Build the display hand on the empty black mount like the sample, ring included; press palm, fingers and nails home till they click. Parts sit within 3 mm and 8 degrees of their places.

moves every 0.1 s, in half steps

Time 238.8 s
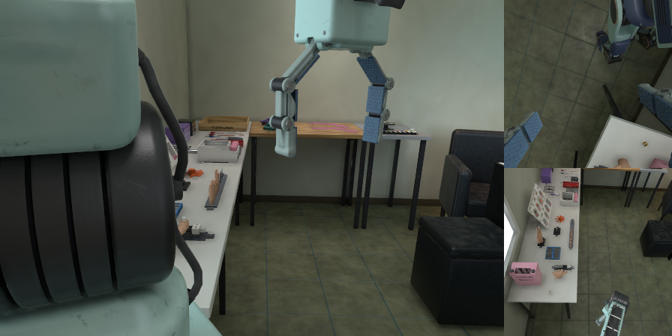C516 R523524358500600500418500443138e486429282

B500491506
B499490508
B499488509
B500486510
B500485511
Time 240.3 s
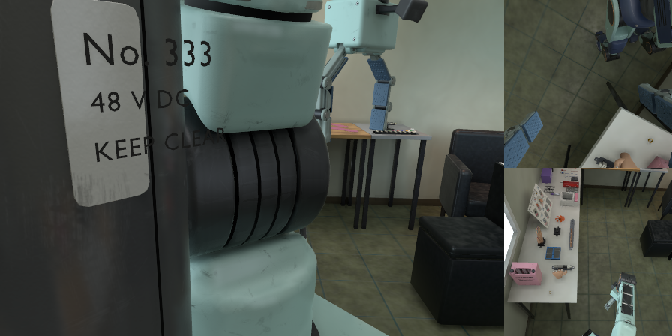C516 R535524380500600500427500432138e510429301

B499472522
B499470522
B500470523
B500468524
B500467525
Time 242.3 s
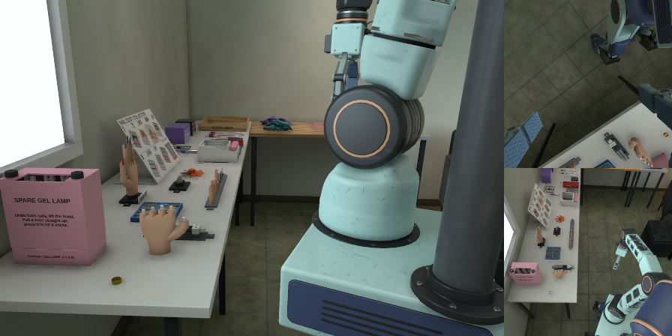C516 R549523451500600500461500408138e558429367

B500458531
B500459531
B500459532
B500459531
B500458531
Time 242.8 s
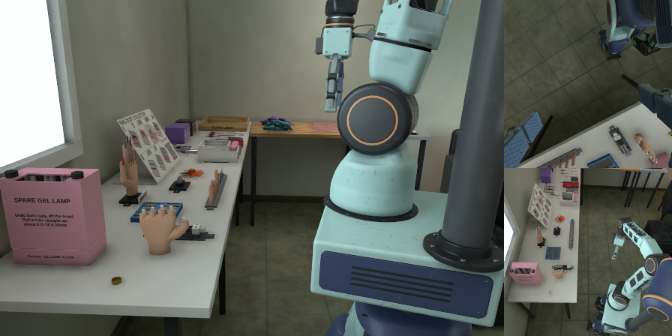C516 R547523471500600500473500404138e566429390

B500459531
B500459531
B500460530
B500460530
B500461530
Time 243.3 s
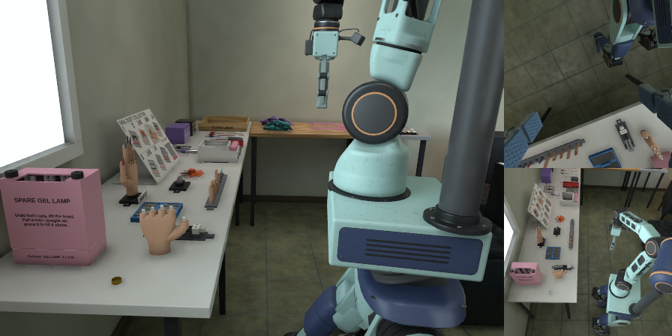C516 R543524492500600500484500401138e571429412

B500461530
B500461530
B500461530
B500461529
B500462528
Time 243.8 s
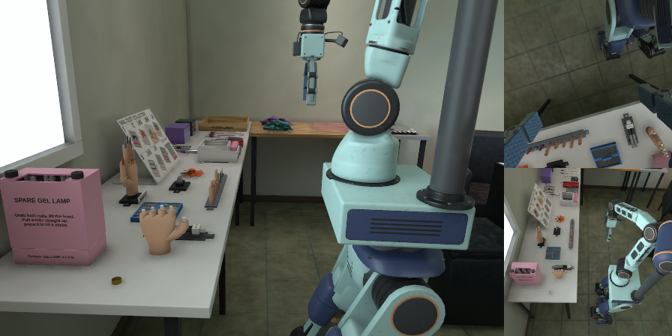C516 R537524508500600500494500400138e574429435

B500464527
B500465527
B500465527
B500465526
B499466525
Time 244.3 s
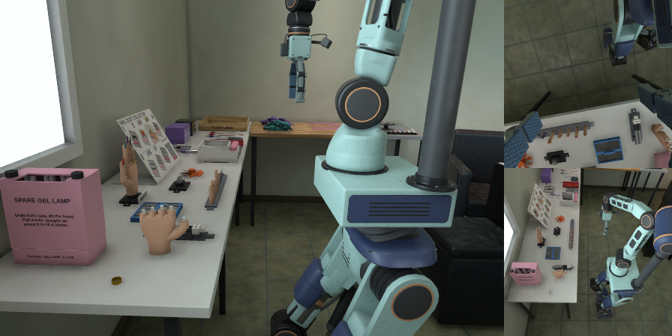C516 R530524525500600500505500400138e574429455

B499467525
B500469524
B500470523
B500470522
B500471522
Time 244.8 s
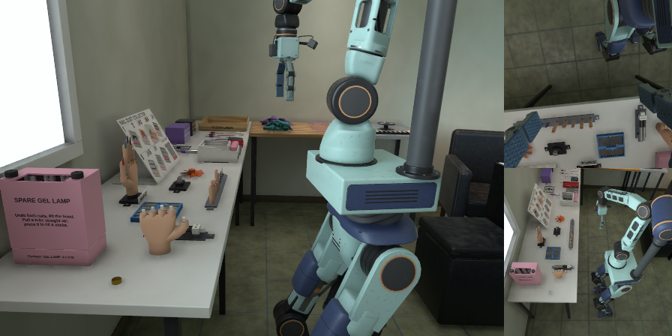C516 R522524538500600500514500401138e573429473

B500473521
B499474520
B499474519
B500476518
B500477517
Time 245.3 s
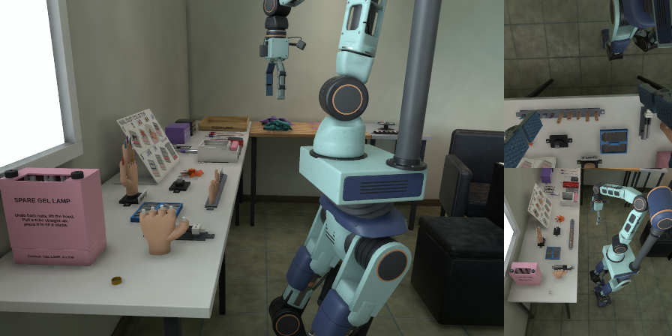C516 R515524550500600500521500402138e570429488

B500478516
B500480516
B500481515
B499482513
B499484512
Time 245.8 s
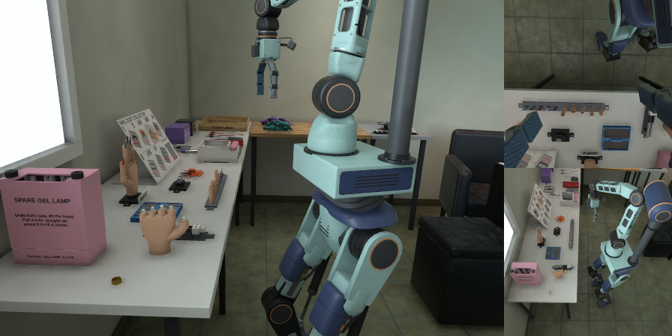C516 R508524558500600500528500404138e567429499

B500485511
B500487510
B500488509
B500490508
B500491507
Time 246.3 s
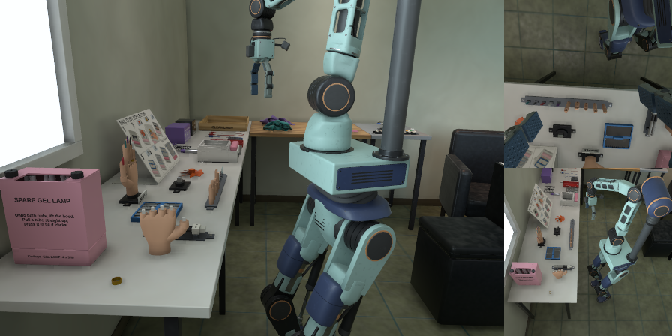C516 R504524563500600500531500405138e565429506

B500492506
B499494505
B499496503
B500497502
hold
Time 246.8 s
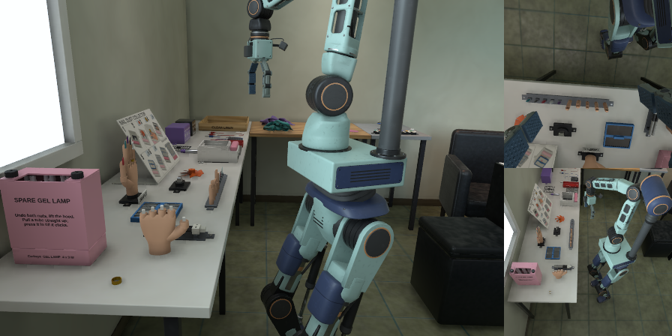C516 R502524565500600500533500405138e565429509

hold
hold
hold
R491500498502500500500
R470498491504502499500
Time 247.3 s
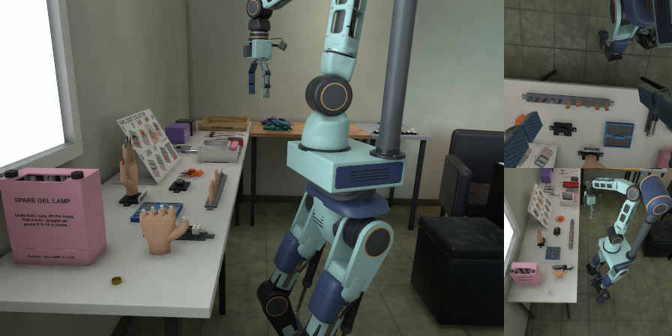C516 R501524565500600500533500406138e564429509

R440498483508504499500
R407502469512504500500
R378510448514504501500
R361520420513504502500
R347534390511504504500
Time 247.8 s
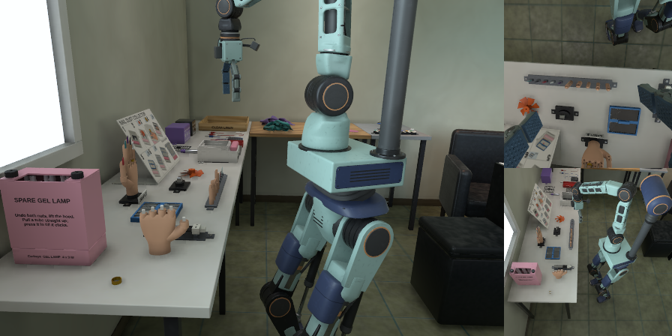C516 R479525556501600509529509405138e547428506

R350552361507504507500
R361568333503504507500e402516464
R378584307498504509500e404522463
R408594293491504506500e411528460
R440594291487504505500e422532456
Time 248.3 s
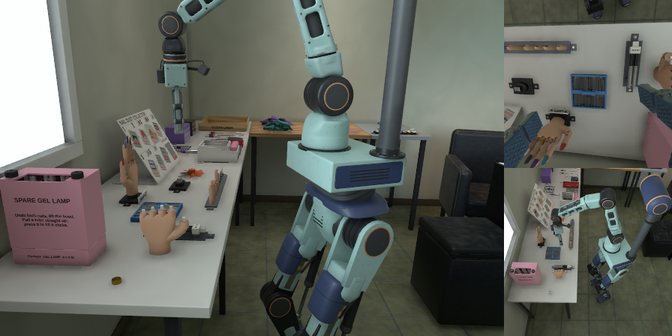C516 R441545506498599513524513404138e519433494

R469588304484506503500e435532459
R492578327484506501500e447530465
R504562361486506499500e459524475
R510544400487506498500e472518483
R508524444
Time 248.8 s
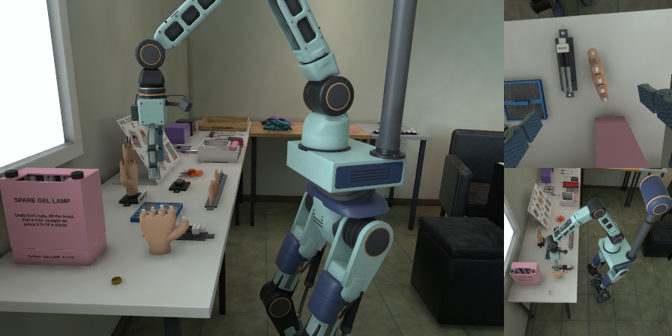C516 R439564464500600502518502402138e505441485

R504508479
R502500498496500501500
R500498502
hold
hold
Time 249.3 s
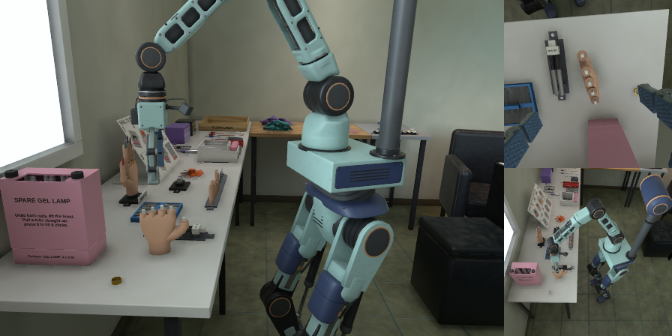C516 R440565462500600500518500402138e505441484

hold
R500522498500498500460
R499548496500498500460
R497574494500496500460
R497588494500496500460
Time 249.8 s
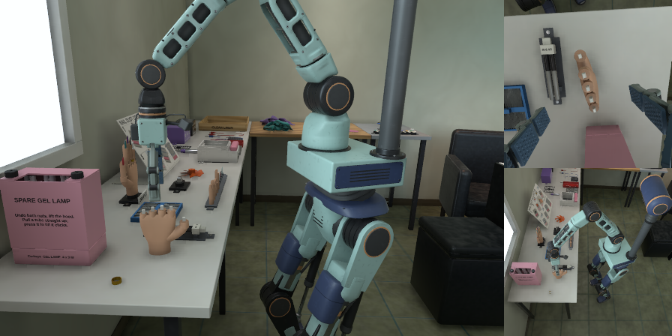C516 R439577461500600500520500402113e500445483

R500590498500496500460
R500584498500498500460
R500564500500500500470
R500542500
R500518500
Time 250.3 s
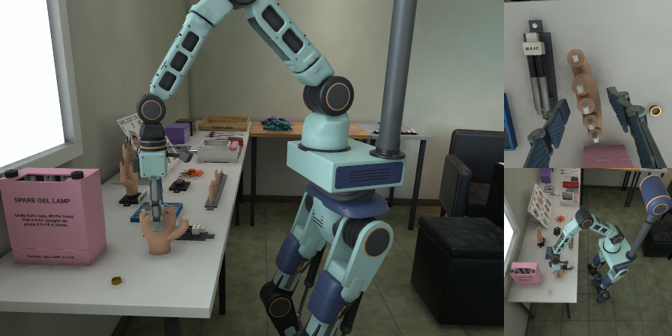C516 R439594460501600500521500402062e489455479

hold
hold
R500500500500500500460
R500500500500500500460
R500500500500500500460
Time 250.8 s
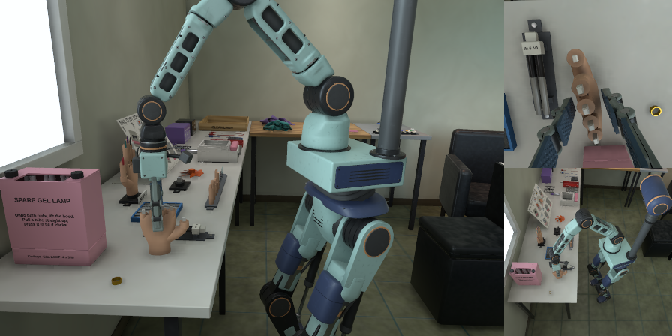C516 R439594460500600500521500402038e489455479

R500500500500500500460
R500500500500500500469
hold
hold
hold
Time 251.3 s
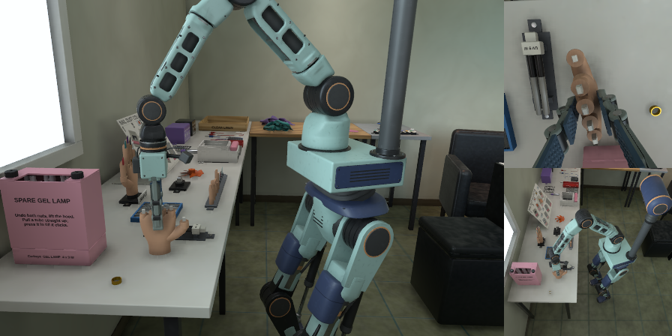C516 R439594460500600500521500402031e489455479

R500498500
R500486500
R499468504498502500500
R499444514500510500500
R496428531500522500500
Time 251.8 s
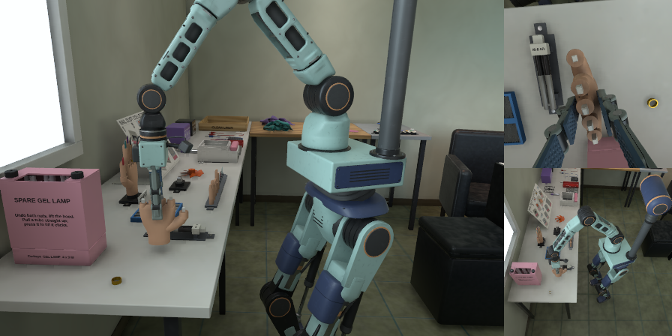C516 R439588462500600500518500402030e492451480

R494432556500530500500
R492448579500536500500
R491466591500538498500
R490478596500538498500
R490488598502538500500
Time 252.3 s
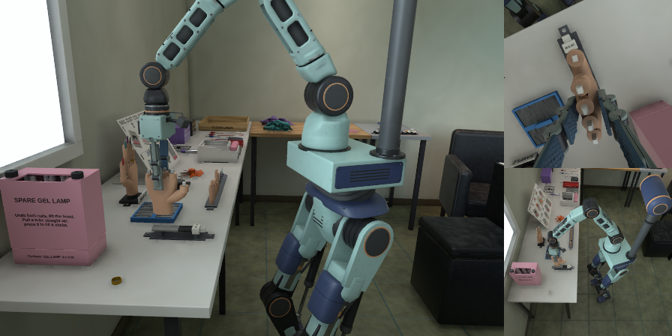C516 R436575485501600499482499402030e498444490

R492494595502536500500
R492498597500538500500
R490500600500538500500
R490500600502538500500
R490500598502536500500
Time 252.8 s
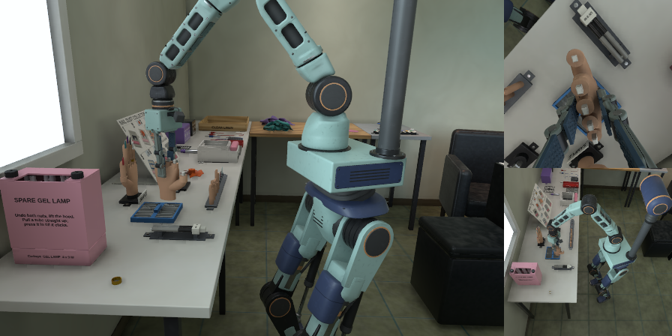C516 R433575509501600499451499413030e496445498

R490500598502536500500
R490498598502536502500
R492498597500538502500
R492500597500538500500
R490500598500538500500
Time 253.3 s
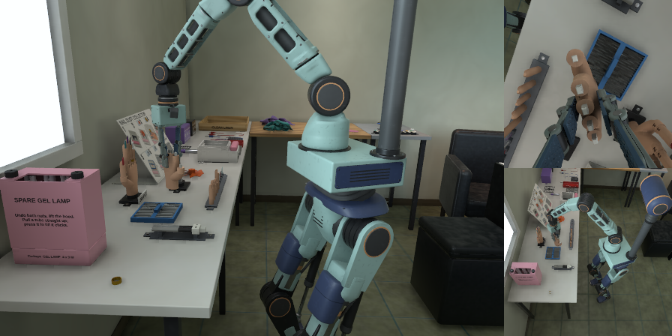C516 R430575535500600499424499435030e491449507

R490500598502536500500
R490498598502536500500
R490498598500536502500
R492500597500538502500
R492500597502538500500
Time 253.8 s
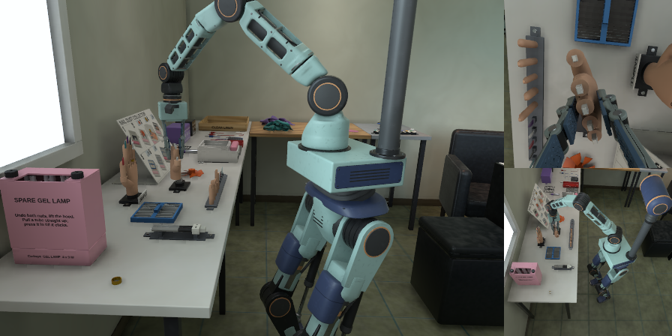C516 R427575565500600499405500469030e485457518

R490502596502536500500
R490506596500536502500
R493512595500534502500
R492516587502530502500
R494524556502518500500
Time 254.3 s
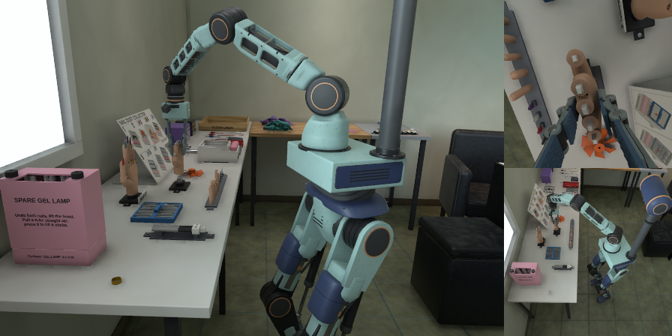C516 R425578588500600499400500498030e479470532

R497526525500508500500
R499516506
hold
R500498498
hold
R500500500
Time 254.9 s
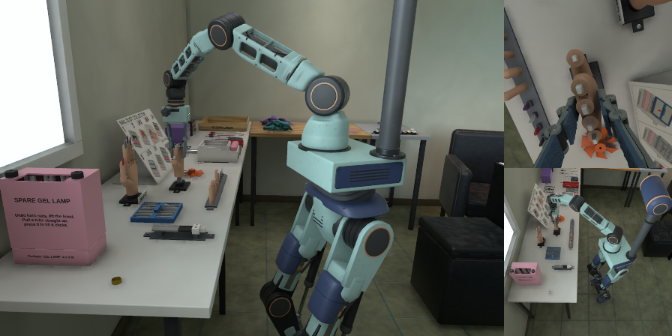C516 R424581591500600499400500501030e478474534

R500502500
R500508500
R498514500
R500520500
R500522500
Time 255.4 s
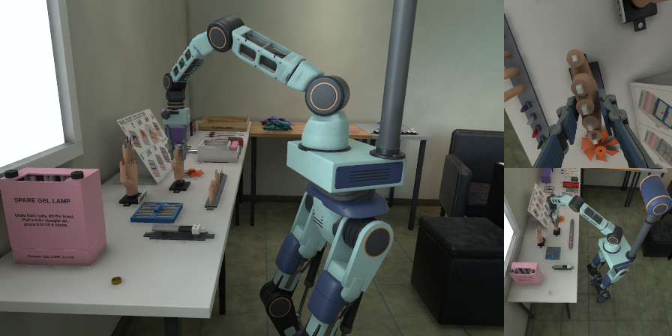C516 R424584591501600499400501501030e477476535

R500524500
R500524500
R500526500
R500536500
R500544500
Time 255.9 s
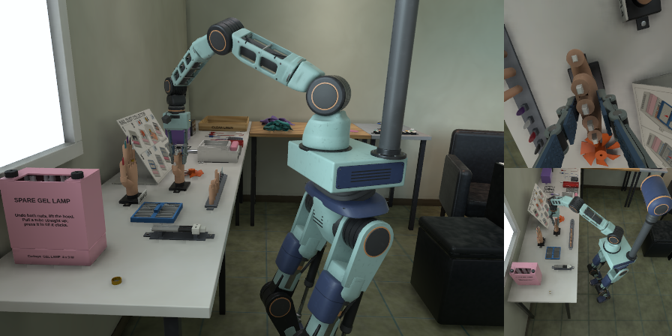C516 R424588591500600499400500501030e477478536

R498546498
R498542500
R498524500
R498506500
R498500500
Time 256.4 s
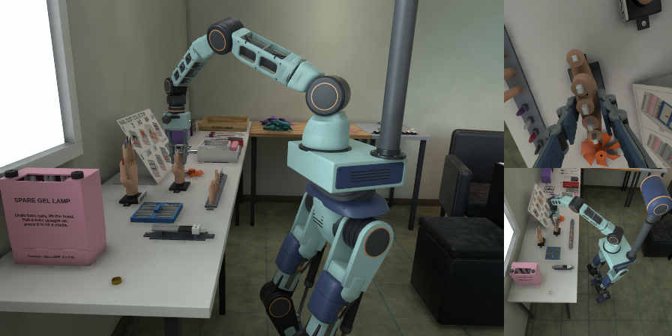C516 R424588591500600499400500501030e477477535

R498496500
hold
hold
R498496500500500500532
hold
hold
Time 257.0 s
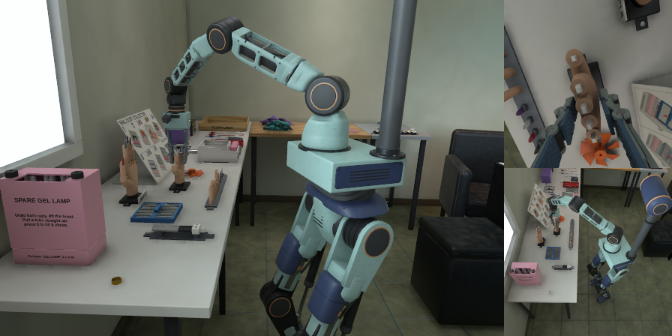C516 R424587591499600499400499501037e477477535

R500502500500500498500
hold
hold
hold
hold
R500480500500492500475
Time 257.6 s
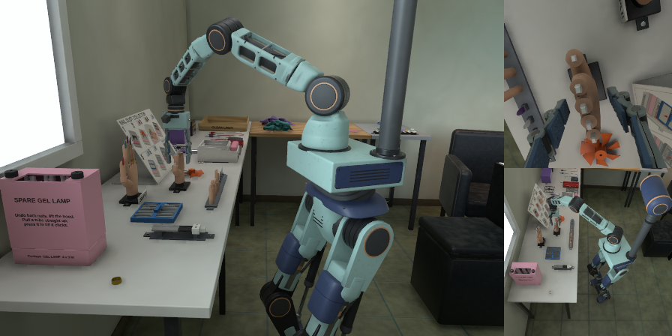C516 R424587591500600499400500501063e477477535

R500458500500482500500
R500452500500474500500
R502462500500468500500
R500466500500464500500
R500466500500462500500
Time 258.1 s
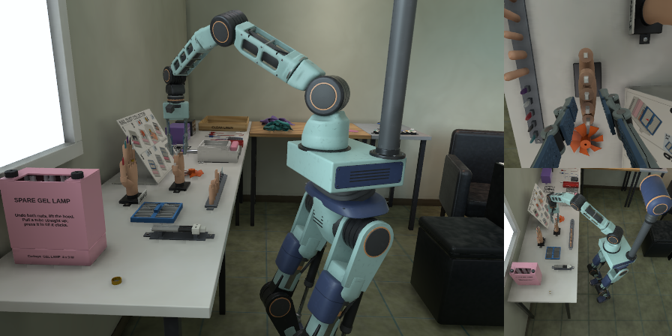C516 R424577591500600499403500476038e480472535

R502466500500464500500
R502466500500464500500
R504466497500464500500
R504466497500464500500
R508468499500464498500
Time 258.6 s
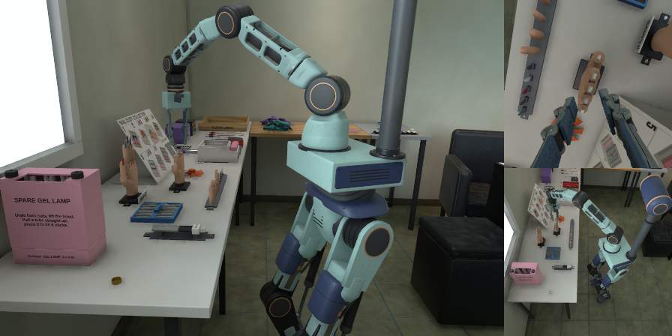C516 R425567591500600500417500444038e484466535

R507468497500464500500
R513468493500464500500
R517472491498464500500
R522480490498462498500
R526488489500464498500
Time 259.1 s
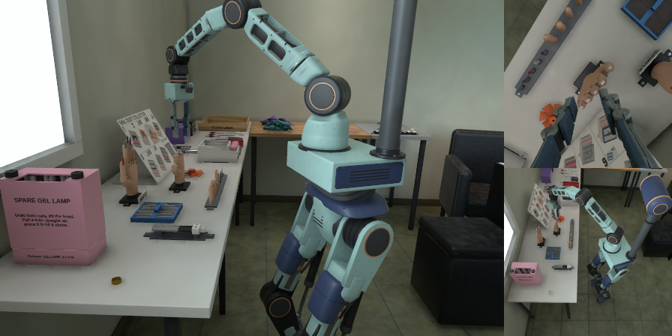C516 R429560589500600499441499419038e490460535

R528498487500464500500
R528508487500464500500
R528514487500464500500
R526518487500464500500
R526520487500464500500
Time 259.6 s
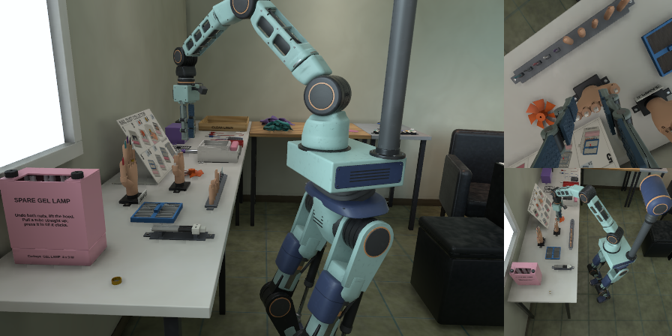C516 R436562585500600500473500404038e495454534

R524520489500464500500
R522522490500464500500
R522524490500464498500
R521524490500464500500
R521524490500464500500
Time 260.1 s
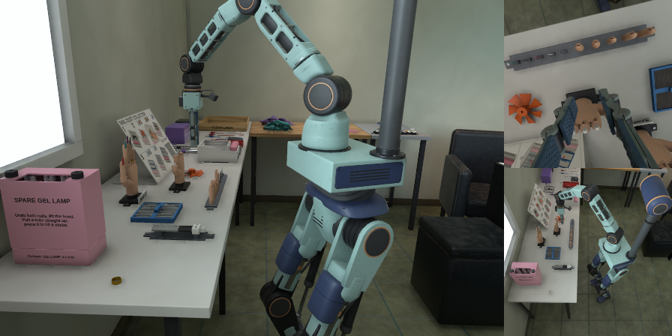C516 R442568582500600500507500400038e499451535

R522526490500464500500
R521526490500464500500
R521526490498464500500
R521526490498464500500
R519526490500464500500
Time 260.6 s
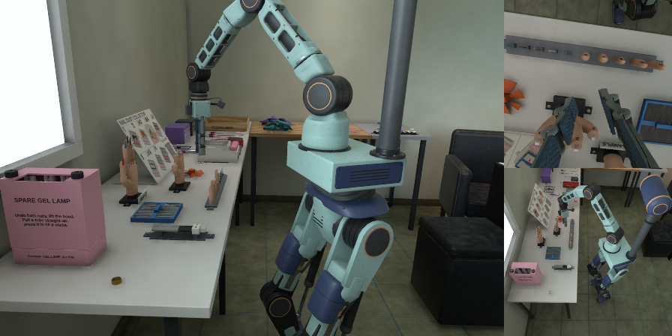C516 R448574580500600499537500407038e502451537

R519526490500464500500
R521526490500464500500
R521526492500464500500
R519526490500464500500
R519528490500464500500
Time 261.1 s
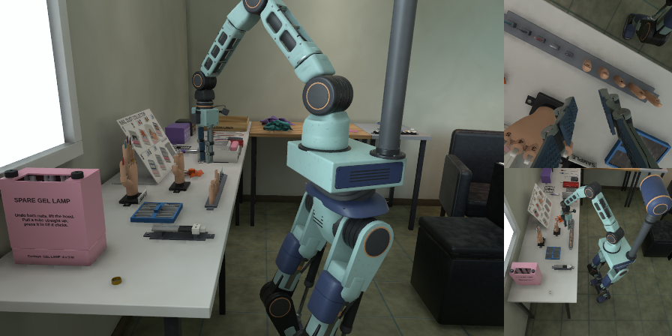C516 R453581578500600500567500425038e504451541

R519530492500464500500
R517528493500464500500
R517528491500464500500
R515528491500464500500
R515530493500464500500
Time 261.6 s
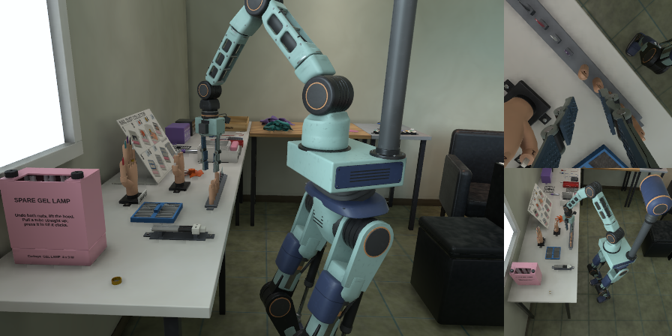C516 R458590575500600500590500456038e505453545

R515530495500464500500
R515530493500464500500
R513530493500464500500
R509536494500464500500
R509542496500466500500
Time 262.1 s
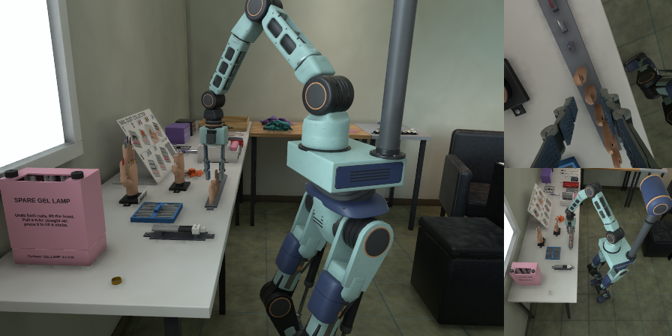C516 R462599574500600500599500489038e505457550

R506544497500480500500
R502538498500492500500
R500522500
hold
hold
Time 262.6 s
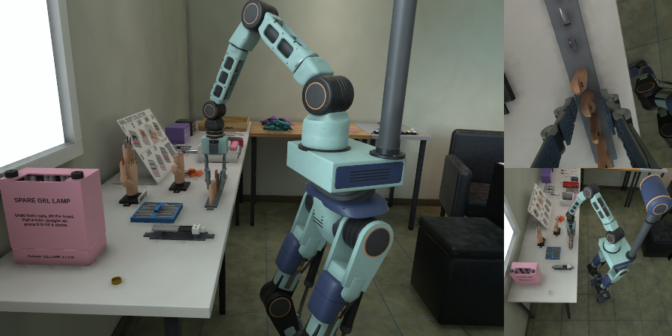C516 R462607573500600499600500499038e502462553

R500500500
R500500500500500500462
hold
hold
hold
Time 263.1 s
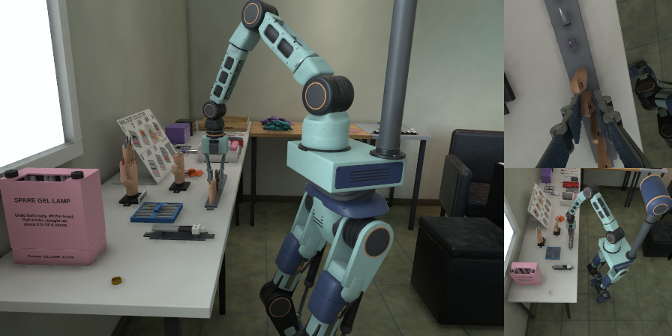C516 R462607573500600500600500499019e503462553

hold
hold
R500498500
R500488500
R498474498
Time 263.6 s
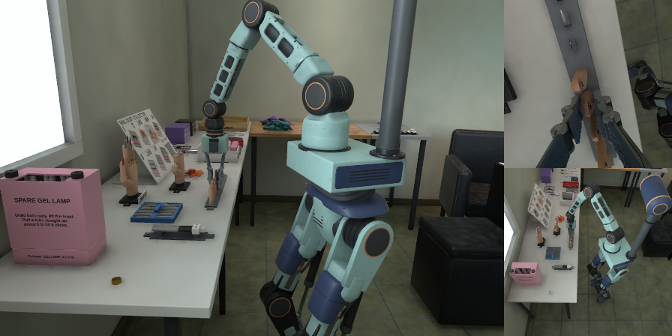C516 R462605573500600500600500499018e503461553

R482458499
R464446503
R446440504
R430438505
R423442504
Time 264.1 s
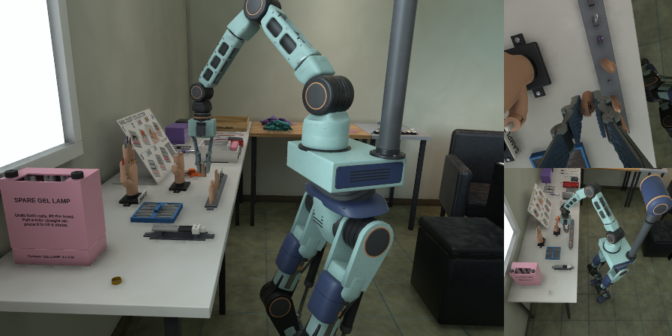C516 R449590574500600500600500499018e504456548

R423444504
R419444503
R419448503
R423460504
R429470503
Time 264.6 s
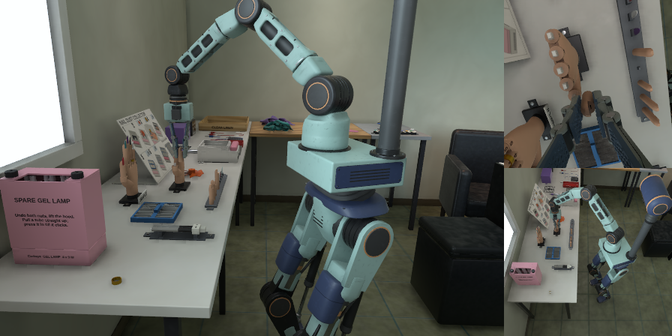C516 R428576575501600499600499499018e498460546

R454494503
R480514502
R496514503
R500506500
hold
hold
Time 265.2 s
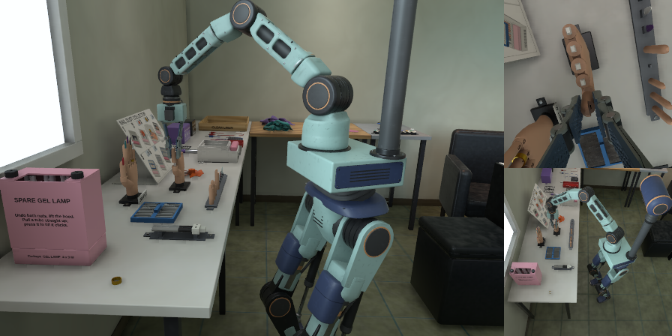C516 R424577575500600499600500499018e494464546

R500502500
R502506500
R502510500
R500516500
R500524500
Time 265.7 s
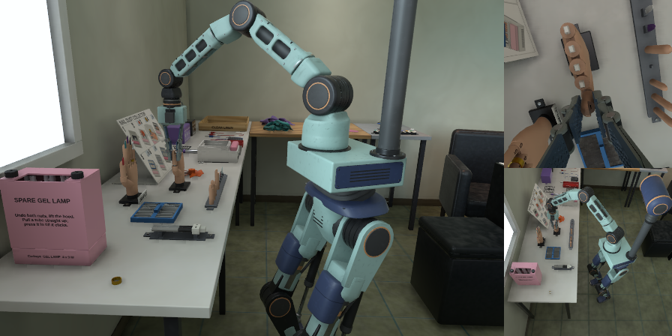C516 R424580575500600500600500499018e493465547

R500530500
R500530500
R500536500
R500538500
R500536500
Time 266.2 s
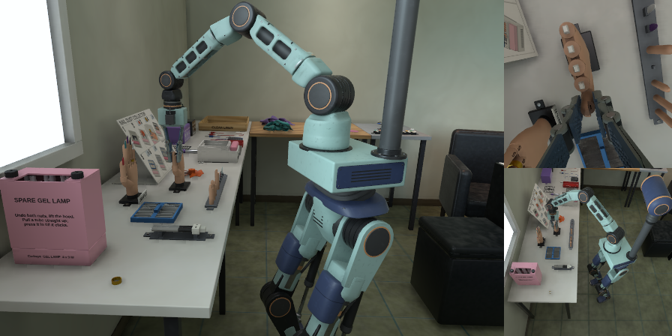C516 R424581575499600500600501499019e492466547

R500520500
R500506500
R500500500
R500496500
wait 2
R500500500500500500500
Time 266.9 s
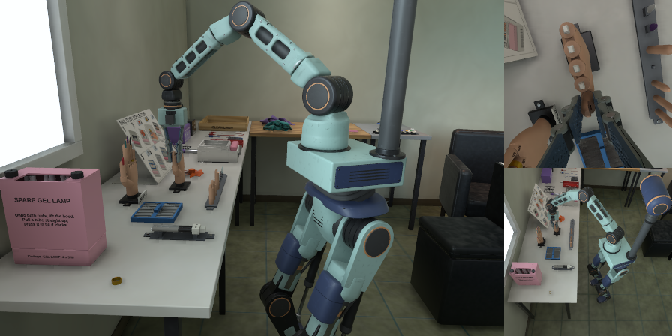C516 R424581575499600500600501499018e493465547

hold
hold
hold
R500500500500500500519
hold
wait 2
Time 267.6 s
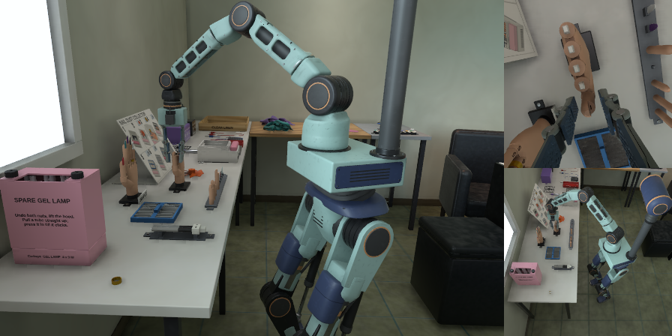C516 R424581575499600500600501499038e493465547

hold
hold
R500490500
R500466498500500498500
R503438495
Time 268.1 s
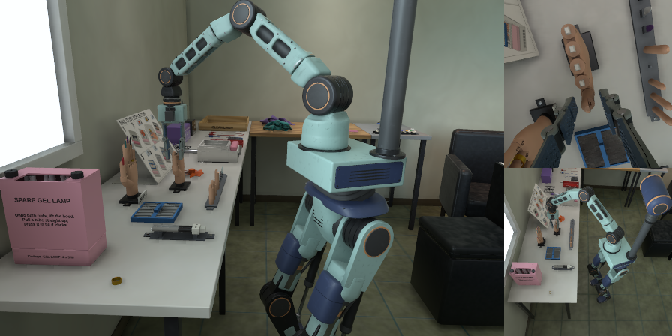C516 R424576575500600500600500499038e494464546

R510416490
R527416479
R546438463
R563470447
R572506440498500500500
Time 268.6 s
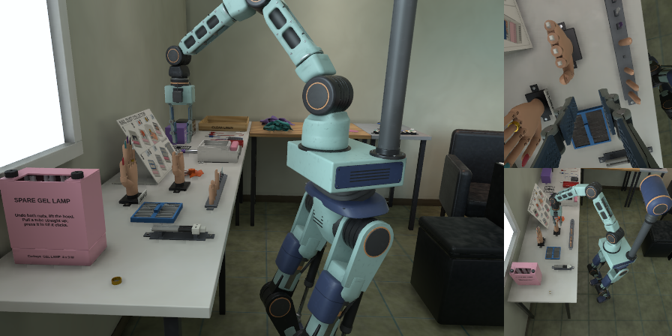C516 R433561567500600500600500499038e505449538

R572536440
R567554445
R563560445
R559564448
R556572453
